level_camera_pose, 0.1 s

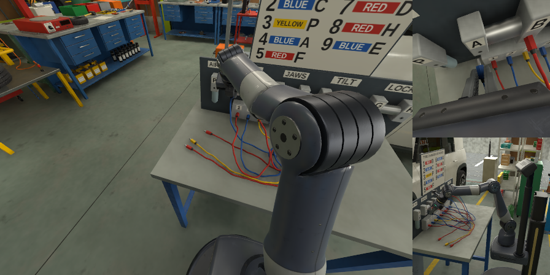R 113 356 594, 18 82 54, 95 -1 -31, 14. Base. Camera 531, 0 73 69, 100 0 0
R528589398518582554595499469014 B500500500

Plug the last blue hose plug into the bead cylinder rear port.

R528589399518582554595499469000
